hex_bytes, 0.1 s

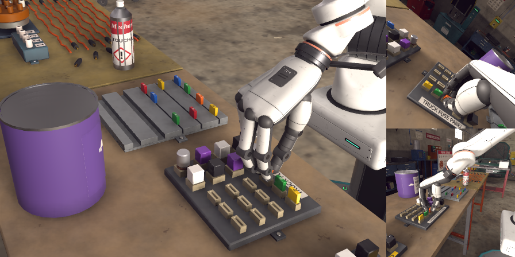R 146 496 689, -5 100 -4, -84 -6 -54, 3, tips 21 54 176, 33 79 178, 9 78 178, -15 60 79, -31 59 72. Base. Camera 532, 1 52 85, 100 -2 0

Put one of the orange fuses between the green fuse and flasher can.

8028037F1800800800F4B7FE7E38037FF818802802819804800800800800800800800800800
